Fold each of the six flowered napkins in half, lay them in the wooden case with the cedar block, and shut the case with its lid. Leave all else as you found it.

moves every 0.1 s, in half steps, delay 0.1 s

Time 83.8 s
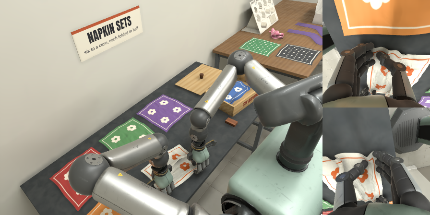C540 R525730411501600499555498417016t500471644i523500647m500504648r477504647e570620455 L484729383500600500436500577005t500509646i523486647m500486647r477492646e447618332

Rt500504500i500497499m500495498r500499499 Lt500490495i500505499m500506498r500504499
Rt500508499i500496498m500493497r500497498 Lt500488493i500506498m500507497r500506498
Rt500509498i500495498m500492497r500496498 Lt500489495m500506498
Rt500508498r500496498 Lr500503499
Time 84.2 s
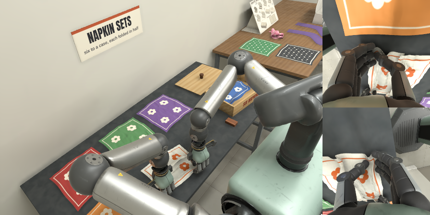C540 R525730411501600499555499417010t500474644i523498646m500502646r477502646e570620455 L485730382500600500436500577000t500503643i523489646m500489646r477495645e447619332

Rt500507498m500494498
R502504501 Lt500495498
hold
Rr500499500
hold
hold
Rr500499500
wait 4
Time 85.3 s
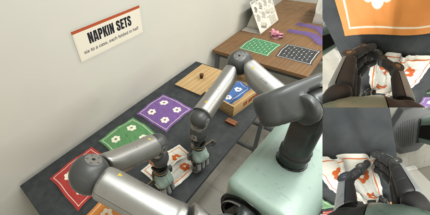C540 R525730411501600499555499417006t500476644i523497646m500500646r477498645e570620454 L484730383501600500436501577000t500501643i523491645m500488646r477496645e447619332

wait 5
Rt500508498i500497498m500494498r500498499e500498500 Lt500494497i500502500m500506499r500503499
R502502501 L500504497
R502502501t500508498
Lt500493497r500503499
R502502501t500507498m500493497 L500502497
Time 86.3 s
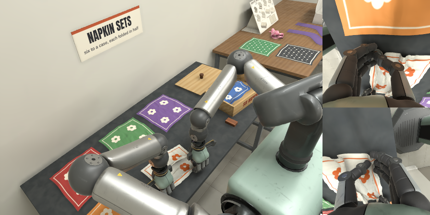C540 R525730411500600499555499417005t500478643i523495644m500501646r477498644e570619454 L484730383501600500436501577000t500501643i523493645m500488646r477497645e447619332

Rt500507498 Lm500507498
Rt500505499r500498500 Li500501500
Lr500503499
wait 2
Rt500505498 Li500501500
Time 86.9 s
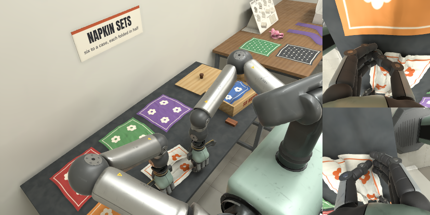C540 R525730411500600499555499417000t500481643i523495644m500498646r477495644e570619454 L484730383501600500436501577000t500500643i523494645m500488647r477497645e447618332

Rr500499500 Lt500493496i500501499
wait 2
R501494498 L498496499i500501500
R501486498 L498490499
R500480500 L500482500
R500476500 L500476500
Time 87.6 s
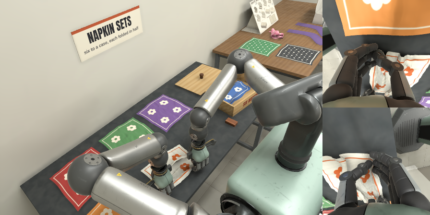C540 R525729411501600499555499417000t500481643i523495644m500499646r477495644e571618454 L484729383501600499436501577000t500499642i523494644m500487647r477499645e447618331

R500474500 L500474500t500494497m500509497e505480496
R500476500 L500476500
R500480500 L500480500
R499484502 L500484500t500495497
